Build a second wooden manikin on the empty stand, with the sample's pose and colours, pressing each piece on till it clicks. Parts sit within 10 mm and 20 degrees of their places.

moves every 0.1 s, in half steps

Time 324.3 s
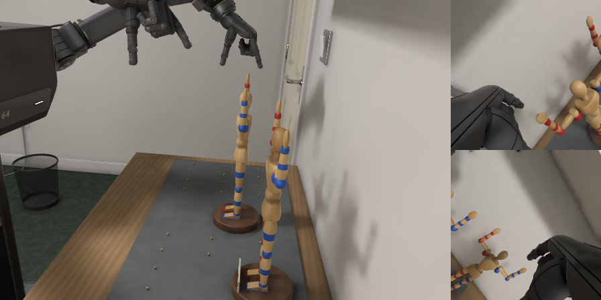C522 R476517403533591475594467505054t512494605i513585605m505536562r491534555l482533550e384491361 L512532483502600500404502527056t513506605i513411604m505463562r491466555l482467550e443502551

L486560556505544483500e476544581
L479578550505546483500e474552582
L473592548503548482500e470560583
L470602547501548482500e466568582
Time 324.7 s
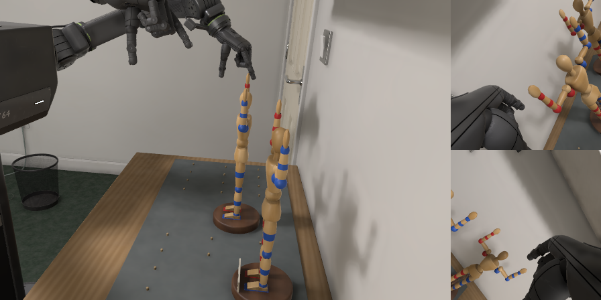C522 R476516403533591475594467505055t512493604i513585605m505536562r491534555l482533550e384491361 L510543493513599501415510551056t513507604i513414605m505463562r491466555l482467550e439510564

L472606554499550481500
L472610559499550481500
L477612566497550480500
L477614570497548480500
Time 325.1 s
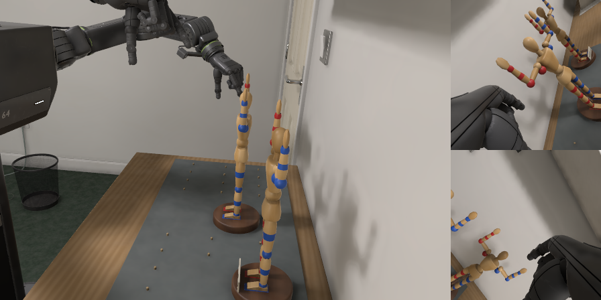C522 R476516403533591475594467505055t512493604i513585605m505536562r491534555l482533550e384491361 L507557500522598497431517570056t513507604i513414605m505463562r491466555l482467550e432522576

L481616574495548482500
L480616575493548481500
L482614576493548481500
L484612575491546481500
